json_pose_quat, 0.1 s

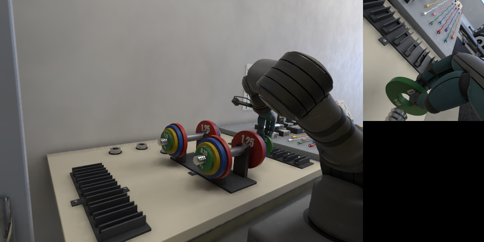R 343 -108 123, 0 0 -100, 1 -100 0, 4, tips 14 31 104, 20 48 105, 7 47 105. Base. Camera -78 557 301, 80 -57 -18, -57 -82 4
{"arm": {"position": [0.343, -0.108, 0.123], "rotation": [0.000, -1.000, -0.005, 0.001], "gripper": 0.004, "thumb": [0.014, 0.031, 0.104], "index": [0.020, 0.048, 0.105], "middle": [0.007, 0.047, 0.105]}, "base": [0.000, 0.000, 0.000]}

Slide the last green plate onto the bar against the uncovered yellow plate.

{"arm": {"position": [0.343, -0.105, 0.123], "rotation": [-0.002, -1.000, -0.010, 0.001], "gripper": 0.000, "thumb": [0.014, 0.052, 0.095], "index": [0.019, 0.040, 0.102], "middle": [0.005, 0.036, 0.099]}}
